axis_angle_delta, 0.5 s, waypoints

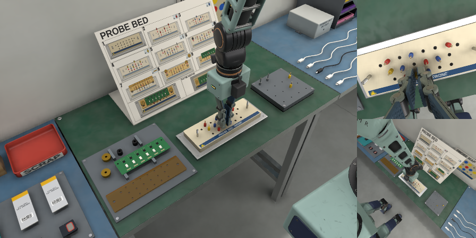R 445 19 58, 0 0 -100, 6 -100 0, 6. Base. Camera -8 411 690, 61 -32 -72, -51 -86 -5

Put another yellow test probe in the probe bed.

position: 0.0 0.0 -0.4; rotation: 0.03 0.05 1.00 0.3; gripper: 0.0
base: 0.0 0.0 0.0
